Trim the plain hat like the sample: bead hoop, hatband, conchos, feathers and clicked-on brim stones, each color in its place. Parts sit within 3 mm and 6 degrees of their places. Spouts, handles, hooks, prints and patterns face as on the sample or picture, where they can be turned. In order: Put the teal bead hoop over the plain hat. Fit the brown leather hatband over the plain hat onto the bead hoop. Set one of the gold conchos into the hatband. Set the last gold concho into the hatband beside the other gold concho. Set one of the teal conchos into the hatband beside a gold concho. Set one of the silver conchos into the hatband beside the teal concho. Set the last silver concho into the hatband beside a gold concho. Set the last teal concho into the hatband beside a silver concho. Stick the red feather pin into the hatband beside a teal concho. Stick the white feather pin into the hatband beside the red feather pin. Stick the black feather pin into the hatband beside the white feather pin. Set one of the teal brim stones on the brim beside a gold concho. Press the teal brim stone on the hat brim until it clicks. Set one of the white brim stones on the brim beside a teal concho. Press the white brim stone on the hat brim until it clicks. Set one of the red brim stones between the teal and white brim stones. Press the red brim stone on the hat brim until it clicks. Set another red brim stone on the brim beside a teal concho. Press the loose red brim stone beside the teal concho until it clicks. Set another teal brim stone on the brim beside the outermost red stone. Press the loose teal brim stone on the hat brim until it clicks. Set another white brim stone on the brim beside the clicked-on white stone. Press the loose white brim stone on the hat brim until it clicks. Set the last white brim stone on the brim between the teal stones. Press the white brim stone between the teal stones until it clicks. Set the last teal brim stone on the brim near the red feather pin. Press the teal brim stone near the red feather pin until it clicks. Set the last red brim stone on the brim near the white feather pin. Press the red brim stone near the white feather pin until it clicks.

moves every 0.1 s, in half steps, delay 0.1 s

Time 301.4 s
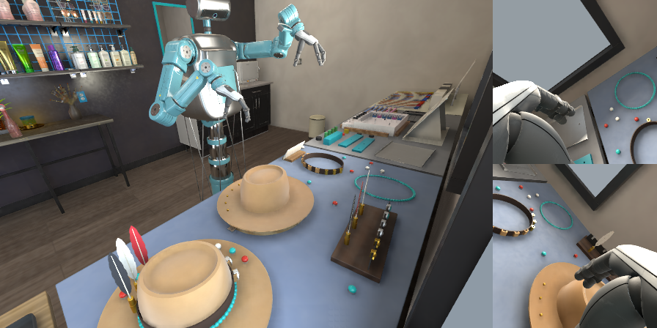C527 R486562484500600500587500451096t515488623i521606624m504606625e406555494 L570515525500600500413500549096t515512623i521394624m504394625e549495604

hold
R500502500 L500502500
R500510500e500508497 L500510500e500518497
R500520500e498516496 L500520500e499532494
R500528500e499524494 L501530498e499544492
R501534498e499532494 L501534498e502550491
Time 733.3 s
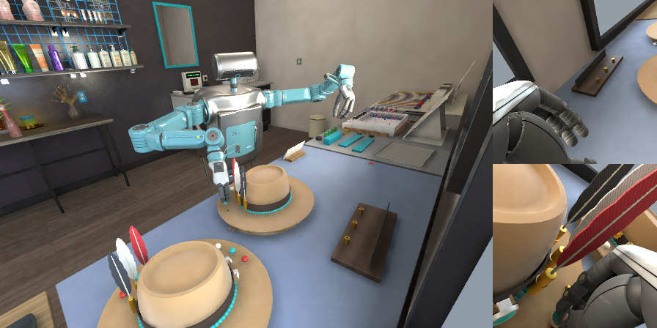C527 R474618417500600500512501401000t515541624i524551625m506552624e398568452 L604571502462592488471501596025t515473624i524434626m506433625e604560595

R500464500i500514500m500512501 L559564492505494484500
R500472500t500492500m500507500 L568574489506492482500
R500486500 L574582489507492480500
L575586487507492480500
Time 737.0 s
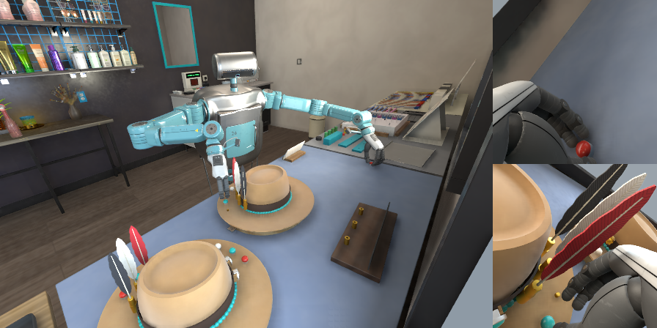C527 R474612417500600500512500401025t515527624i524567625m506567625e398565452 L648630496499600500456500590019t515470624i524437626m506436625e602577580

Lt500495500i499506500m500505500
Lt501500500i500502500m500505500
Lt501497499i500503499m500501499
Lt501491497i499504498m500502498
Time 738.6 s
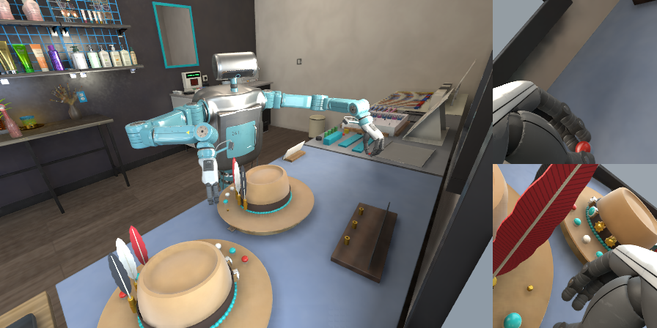C527 R466612409495600507507508401025t515527624i524567625m506567625e396565453 L640612489500600499445500584010t515466624i524441626m507440625e603570579

L426414436500470500500
L426414436500470500500
L426412439500470500500e473448424
L426412439500470500500e463442419
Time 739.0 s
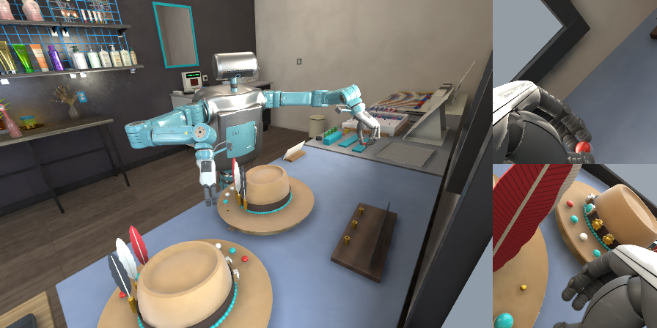C527 R465612408495600508506508401025t515527624i524567625m506567625e395565453 L624594476500600499428500570010t515466624i525442626m507440625e600563567

L426412439500472500500
L427416437502472501500
L430418440500472500500
L437428447500476500500
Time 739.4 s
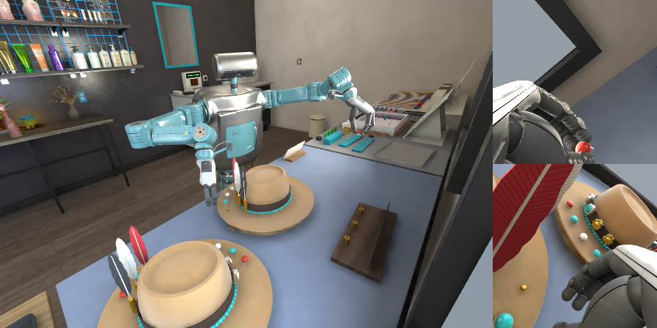C527 R465612408495600508506508401025t515527624i524567625m506567625e395565453 L608575463500600500415500553010t515466624i525442626m507440625e590550548

L449440458500480500500
L465458471500486500500
L477472480500490500500
L490486490
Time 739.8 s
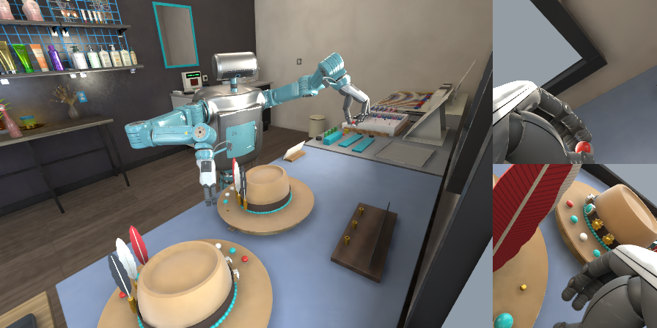C527 R464612408495600508506508401025t515527624i524567625m506567625e395565453 L598564455500600500409500541010t515466624i525442626m507440625e574541535

hold
L500500500498500499500
Lt503487496m499506498
hold
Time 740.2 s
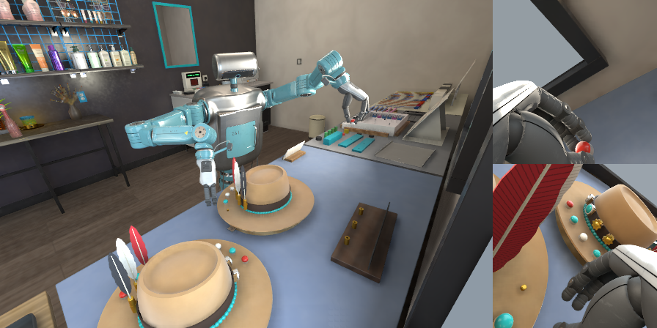C527 R465612408495600508506508401025t515527624i524567625m506567625e395565453 L598563454500600499408500540010t515466624i525442626m507440625e571540533

hold
B499499494
B498498483
L498500499 B496498470
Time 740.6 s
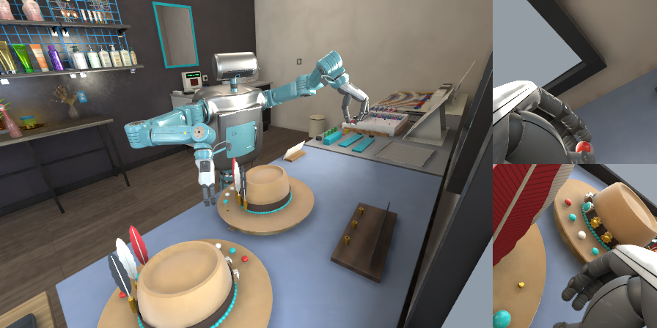C527 R462612409495600508505508400025t515527624i524567625m506567625e394565454 L596563452500600499409500541010t515466624i525442626m506441625e571540532

B495497459
B493496449
B492495441
B491495434
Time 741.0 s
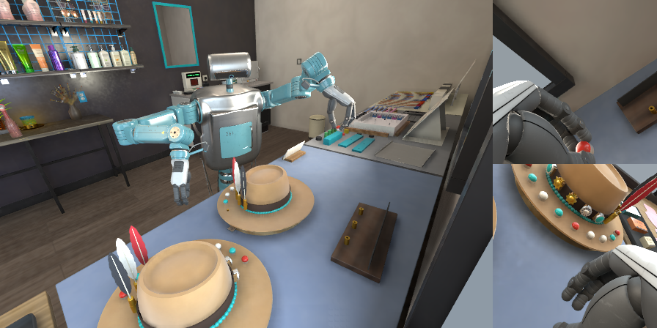C527 R436612412496600508491508401025t515527624i524567625m506567625e378565464 L575563436500600500415500553010t515466624i525442626m506441625e562540521

B491495429
B490495426
B490495426
B490495427
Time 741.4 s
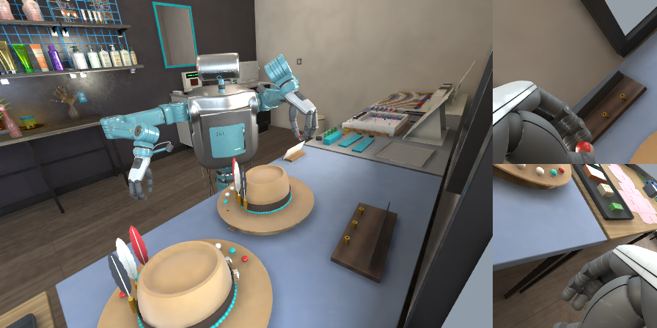C527 R396612424498600509469508405025t515527624i524567625m506567625e351565488 L536563417500600500429500571009t515466624i525442626m506441625e543540503

B491495430
B491495436
B492496444
B494497452
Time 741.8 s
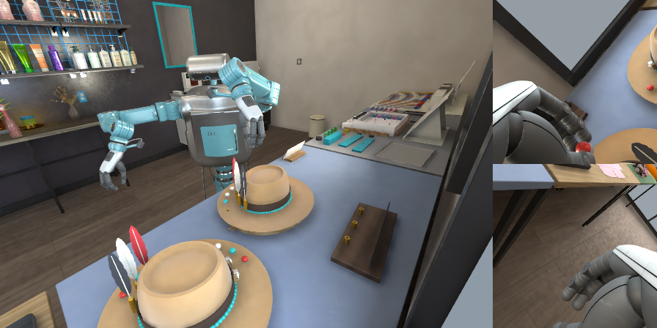C527 R361612444500600509450508414025t515527624i524567625m506567625e330565517 L497563408500600500446500584009t515466624i525442626m506441625e521540490

B495497462
B497498474
B498499486
hold
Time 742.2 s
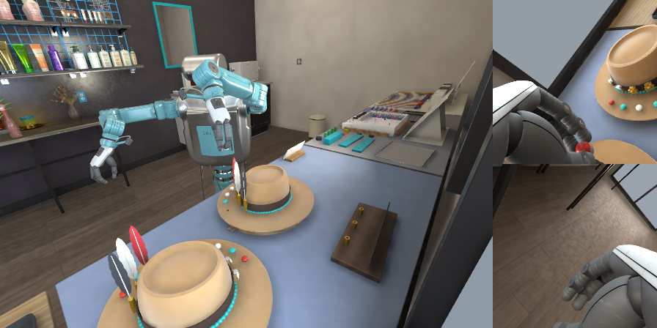C527 R346612457501600509441508419025t515527624i524567625m506567625e321565535 L477563407500600500455500589009t515466624i525442626m506441625e508540484

hold
hold
hold
Lt501487496m500504498
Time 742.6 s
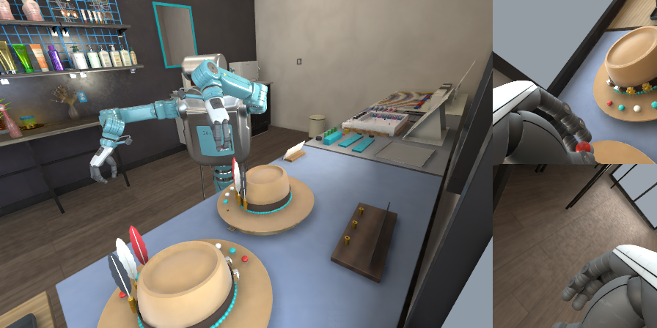C527 R346612457501600509441508419025t515527624i524567625m506567625e321565536 L477563407500600500455500589009t515466624i525442626m506441625e507540484

hold
hold
L500516500
L500534500
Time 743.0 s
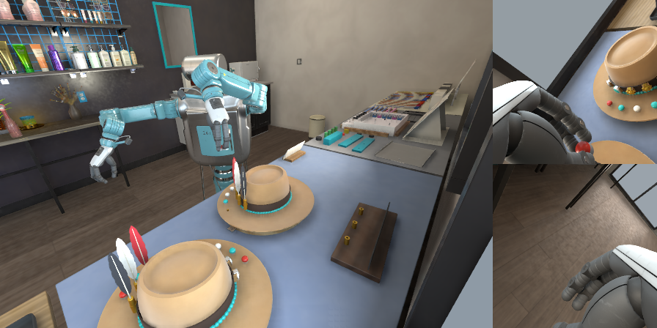C527 R346612457501600509441508419025t515527624i524567625m506567625e321565536 L477563407500600499455500589010t515466624i525442626m506441625e507540484

L500560500
L500580500
L501600498
L501614498
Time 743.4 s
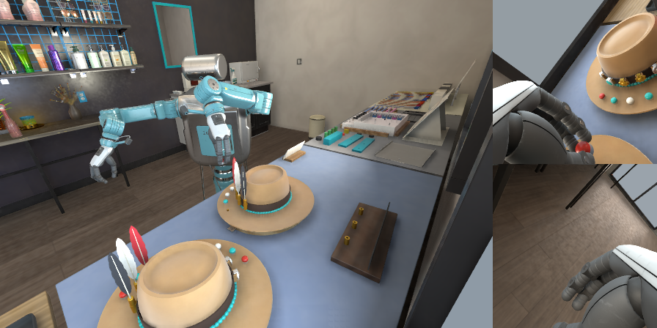C527 R346612457501600509441508419025t515527624i524567625m506567625e321565536 L477577407500600499455500589010t515466624i525442626m506441625e512547482

L500622500e525560494
L500618500
L500604500
L500588500
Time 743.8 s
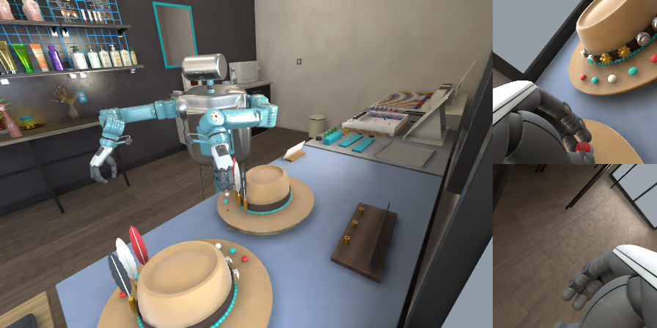C527 R346612457501600509441508419025t515527624i524567625m506567625e321565536 L477602407500600500455500589010t515466624i525442626m506441625e518560481

L500562500
L500540500
L500520500
hold
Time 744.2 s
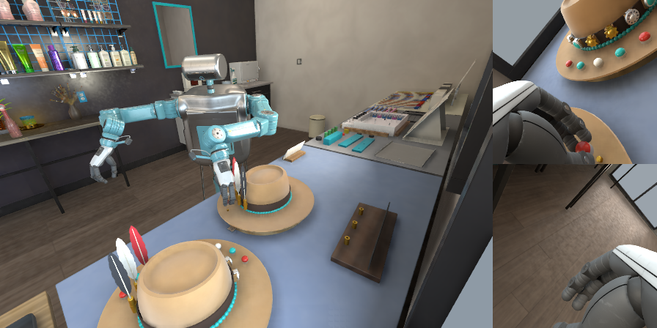C527 R346612457501600509441508420025t515527624i524567625m506567625e321565536 L477614407500600500455500589010t515466624i525442626m506441625e518568481

hold
hold
L500510500
L500522500
L502524501
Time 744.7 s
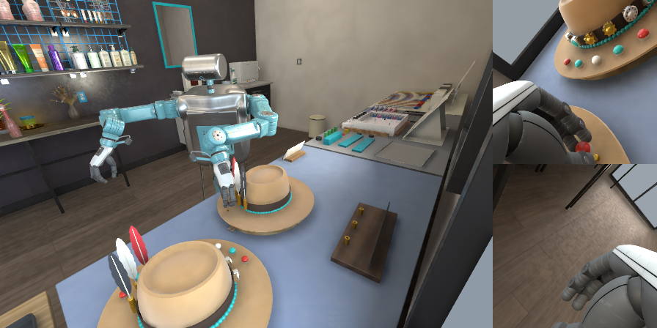C527 R346612457501600509441508420025t515527624i524567625m506567625e321565536 L477616407500600500455500589010t515466624i525442626m506441625e518569481

L502520501
L500518500
L500514500
hold
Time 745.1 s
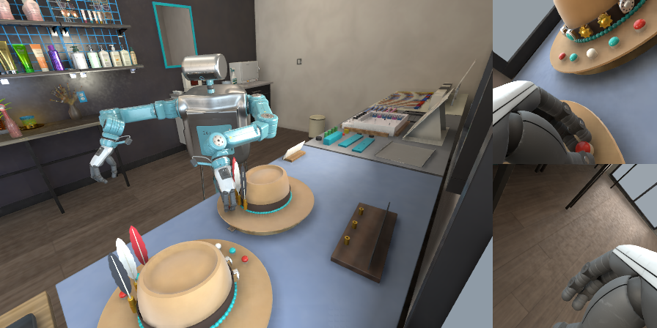C527 R346612457501600509441508420025t515527624i524567625m506567625e321565536 L477620407500600500455500589010t515466624i525442626m506441625e518572481

L500502500
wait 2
Lt501493498i499504499m500503499
Lt501500500i500501500m500501500
Lt500501500i500499500m500499500
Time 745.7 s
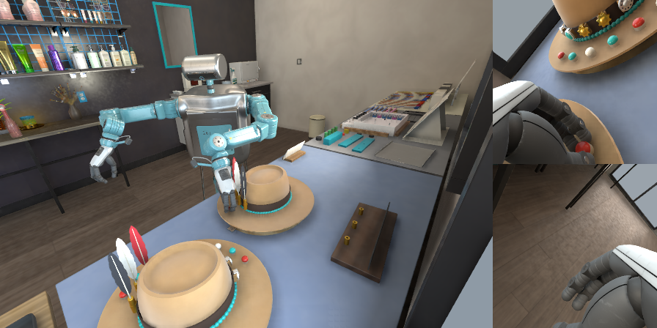C527 R346612457501600509441508419025t515527624i524567625m506567625e321565536 L477621407500600500455500589010t515466624i525442626m506441625e518572481

Lt500501500i500498500m500498500
Lt500501500i500498500m500497500
Lt500502500i500497500m500497500
Lt500503500
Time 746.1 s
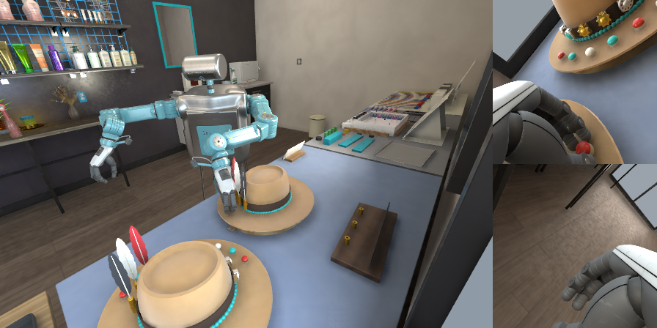C527 R346612457501600509441508420025t515527624i524567625m506567625e321565536 L477621407500600500455500589014t515468625i525440626m506439625e518572481

Lt500501500i500497500
Li499498500
hold
L500494500
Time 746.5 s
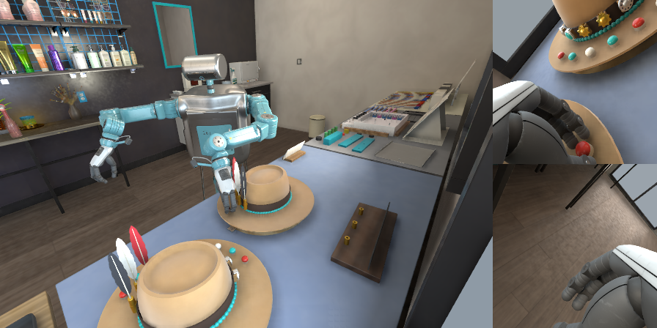C527 R346612457501600509441508420025t515527624i524567625m506567625e321565536 L477621407500600500455500589019t515470625i524436626m506437625e518572481

L501482498
L501478498
hold
hold
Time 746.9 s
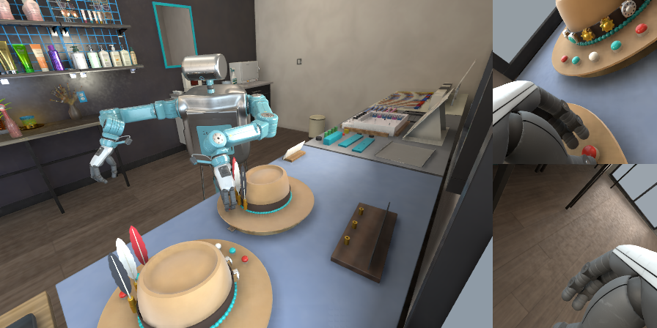C527 R346612457501600509441508420025t515527624i524567625m506567625e321565536 L477618406500600499455500589019t515470625i524436626m506437625e518571481

hold
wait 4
Lt500494500i500507500m500505500
hold
Lt500494500i500507499m500505500
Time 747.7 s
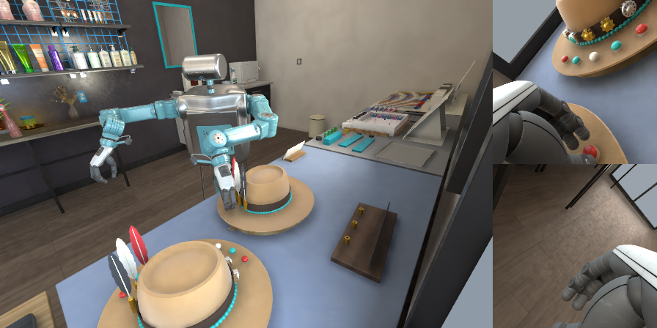C527 R346612457501600509441508420025t515527624i524567625m506567625e321565536 L477618407500600500455500589013t515467625i524440626m506439625e518571481

Lt500494500i500507499m500505500
Lt500495500i500506500m500505500
Lt500494500i500505500m500505500
L502504501t500497500i500502500
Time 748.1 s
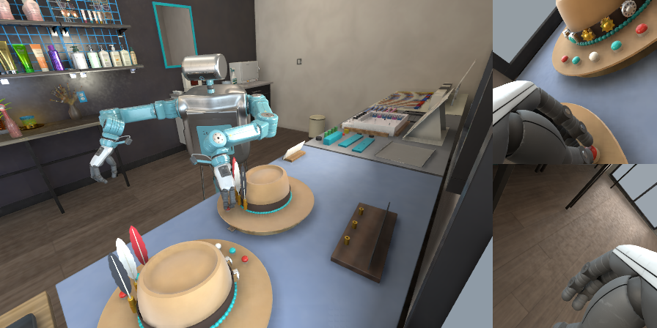C527 R346612457501600509441508420025t515527624i524567625m506567625e321565536 L477618407500600500455500589000t515460625i524447626m506445626e518571481

L502512501t501491497i499504498m500504498e503498500
L500520500t502482493i497509497m500508496
L498524499t503476489i496512495m499510494
L500526500t502481493i498508497m499507497
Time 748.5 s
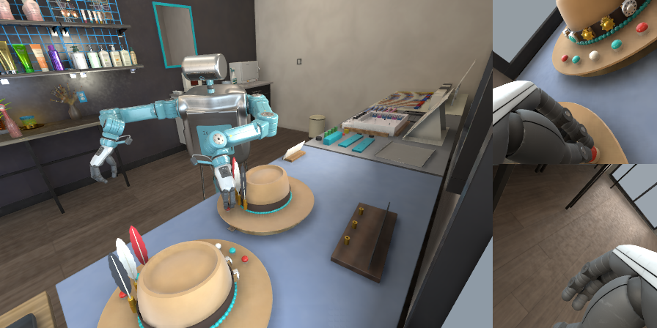C527 R346612458501600509441508419025t515527624i524567625m506567625e321565536 L477619407499600499455501589000t515457624i523450625m506449624e519570481

L503526500t502487495i499506497m500502499
Lt502493498i500503499m500500501
Lt501494498i499502499
hold
L503516500t501495498i499501499m500498501
L503500500t501503499i501493500m501491502
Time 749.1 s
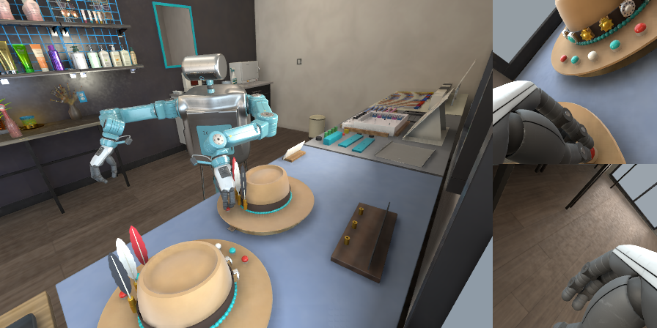C527 R346612458501600509441508419025t515527624i524567625m506567625e321565536 L477619407499600499455501589000t514458624i524450625m506451623e518570481

L500478500t501513500i501488501m501485502
L496450502500502500500t500516500i500485500m501485502
L480424513497506500500
L461414525494512501500
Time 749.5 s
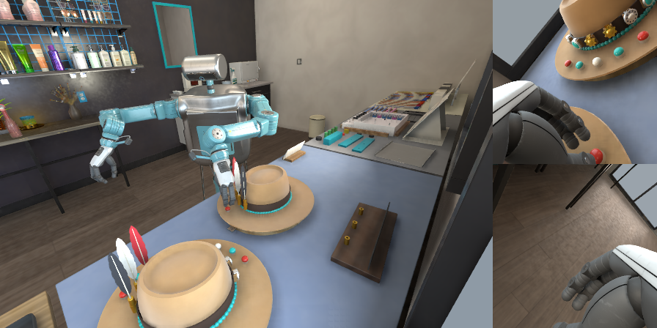C527 R346612457501600509441508419025t515527624i524567625m506567625e321565536 L476612407499600499456500590019t515470624i524437625m507436625e519568481

L445408533494516501500e493452500
L437404537496518502500e483448499
L439400541496520502500e488450503
L446398544495522504500e496452505
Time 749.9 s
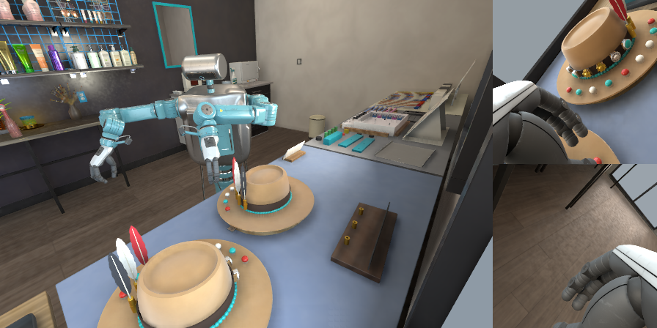C527 R346612457501600509441508420025t515527624i524567625m506567625e321565536 L464592414498600495467504594025t515473624i524433625m507434625e518559481

L474400551496528509500
L512406560495538516500
L558428559497542520500
L596456553500542523500
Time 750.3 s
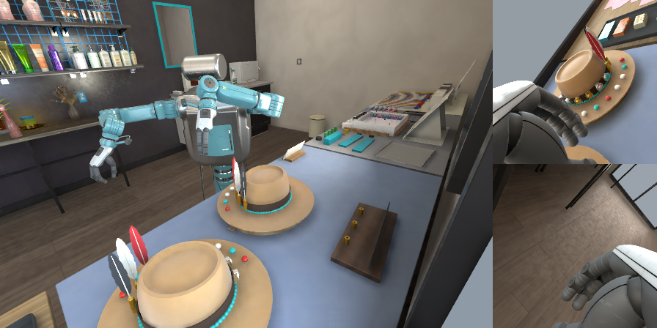C527 R346612457501600509441508419025t515527624i524567625m506567625e321565536 L462571426488599492490506599025t515473624i524433625m507434625e524551483

L616482546506540522500
L624496539509536522500e630538567
L623504533509534522500e614538572
L620506531510532520500e594532571
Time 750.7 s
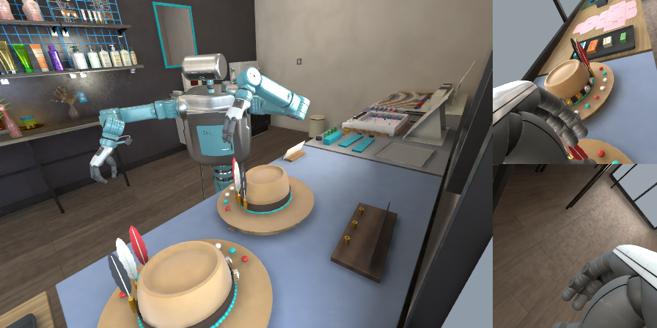C527 R346612457501600509441508419025t515527624i524567625m506567625e321565536 L485567435472596501517504599025t515473624i524433625m507434625e552557493

L607506528509528517500
L589502525508524513500
L567504518507518510500
L546504510505512506500
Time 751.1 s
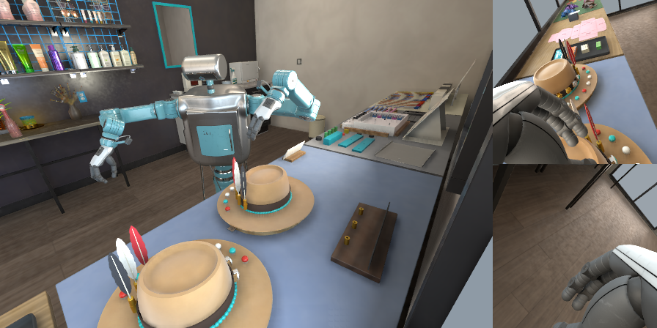C527 R346612457501600509441508419025t515527624i524567625m506567625e321565536 L505568442462592513535502593025t515473624i524433625m507434625e569563506

L526502505503506502500
L512500504
hold
hold
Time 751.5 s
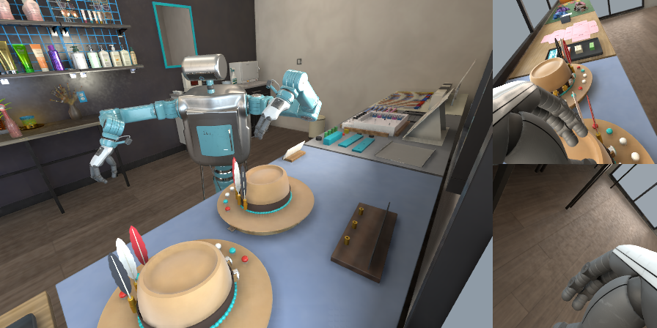C527 R346612457501600509441508420025t515527624i524567625m506567625e321565536 L510568443461591516539501592025t515473624i524433625m507434625e571564509

hold
Lt500501501i500498501
Lt500509502i499488502m499508494
Lt500522502i497475502m498521476
Lt500531500i495469499m499522461
Lt501529497i493475496m500512461
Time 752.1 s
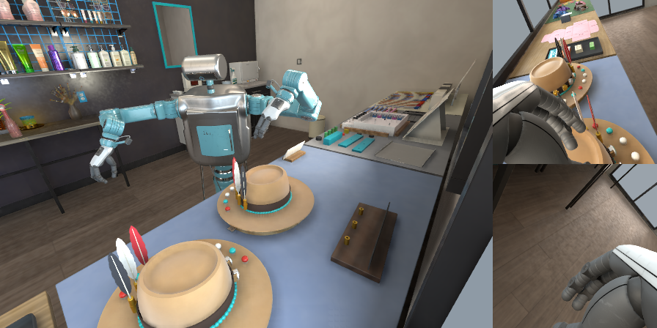C527 R346612457501600509441508420025t515527624i524567625m506567625e321565536 L510568443461591516539500592036t515483626i523420628m506445616e571564509

Lt500518497m501503478
Lm501501492
Lt500503499m501499495
Lm500499496
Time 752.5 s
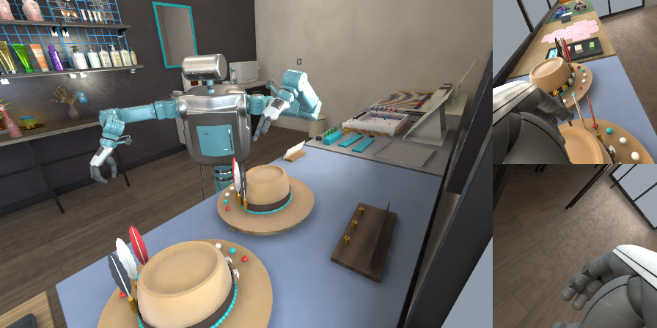C527 R346612457501600509441508419025t515527624i524567625m506567625e321565536 L510568443461591516539501592068t515511623i516398625m506458578e571564509

hold
hold
hold
L494508501499502494500t500492501i499503500
L489516502495504486500t500486501i499508500
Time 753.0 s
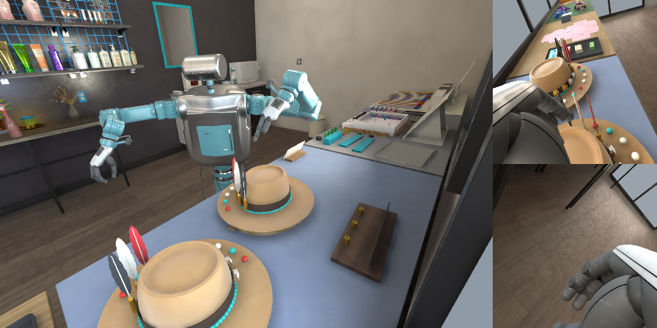C527 R346612457501600509441508420025t515527624i524567625m506567625e321565536 L510568443461591516539500592069t515512623i516399625m506457574e571564509

L480524503491506478500t500484501i500510500
L473532502486506472500t500486500i500507499
L466544505482508464500t500487500i500508499
L461552505480510457500t500487500i500511500
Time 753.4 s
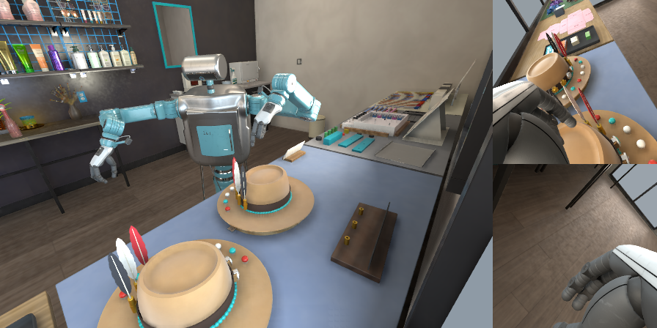C527 R346612457501600509441508420025t515527624i524567625m506567625e321565536 L506574443479597510543500590045t515493624i515411626m506457574e570564507

L458556506477510455500t500488500i500512500
L457558507475510453500t500490500i500512500
L457558507474510455500t500499500i500503500
L457560507474512455500t501490498i501511498m500500498e466504469
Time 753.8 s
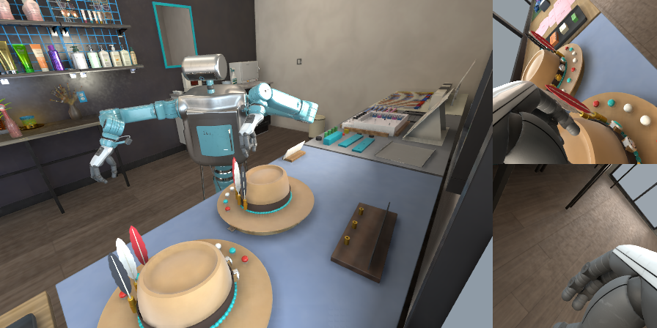C527 R346612457501600509441508420025t515527624i524567625m506567625e321565536 L499587444512599493550500587024t515479624i515425626m506457574e565565502

L458560509474512455500t500499500i500504500m501500500
L458560509473510457500m500500501
L460562507471510458500t501490498i501511498m500500499
L462558507472512461500t500500501i499500500m500500501
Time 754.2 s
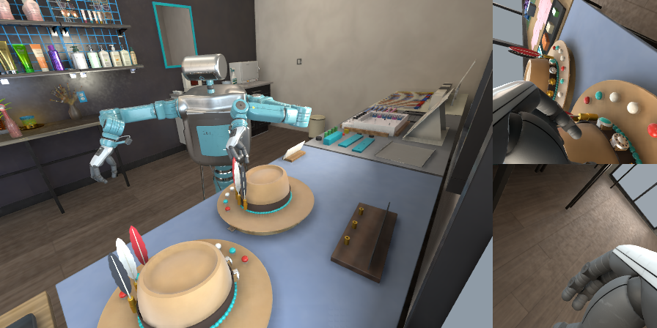C527 R346612457501600509441508420025t515527624i524567625m506567625e321565536 L491599445541587472557500582019t515477624i516430625m506457574e556567495

L467550507475510466500
L472542507479508471500t499505501i499494501m500500501
L480530503483506479500
L488520503490504487500
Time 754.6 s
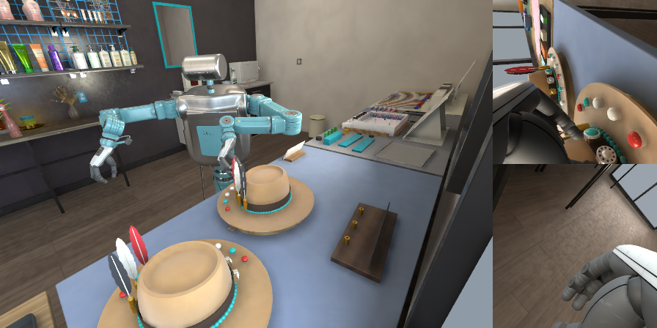C527 R346612457501600509441508420025t515527624i524567625m506567625e321565536 L485608446557568455562500578018t515476625i515430625m506457574e546572489

L494510501
L498502499498500499500
hold
hold
L510510493
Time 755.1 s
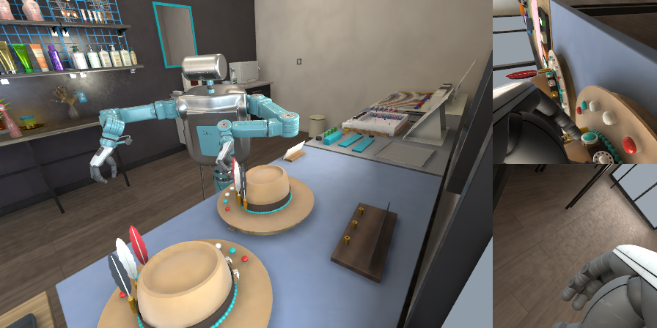C527 R346612457501600509441508419025t515527624i524567625m506567625e321565536 L484610446560564452563500578019t515477624i515429625m506457574e543574488

L521522483
L526528479
L523526480
L521522483e516500509
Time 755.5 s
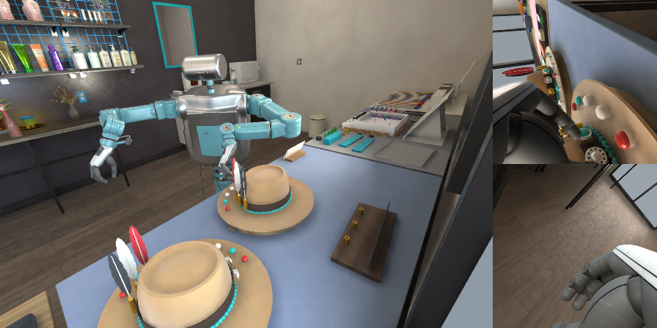C527 R346612457501600509441508420025t515527624i524567625m506567625e321565536 L487614443559564452563500578019t515477624i515429625m506457574e546575490

L517516488
L510508493
hold
hold
